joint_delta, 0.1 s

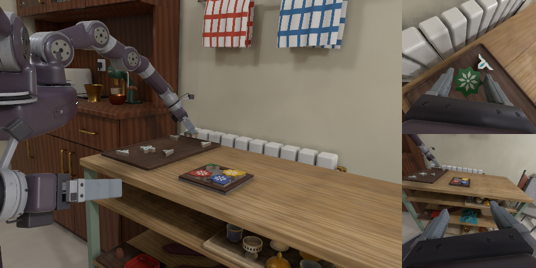R joints 84 71 -8 128 -125 -68 154, 247 -329 911, 70 66 -26, 71 -64 28, 94. L joints 45 69 34 24 48 37 96, 572 556 823, 60 -4 -80, -8 -100 -1, 69. Torso joints 727. Base. Camera 324 -826 1120, 20 95 -22, 98 -20 4

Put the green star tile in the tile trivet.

L469405592540534494438489 B500500500
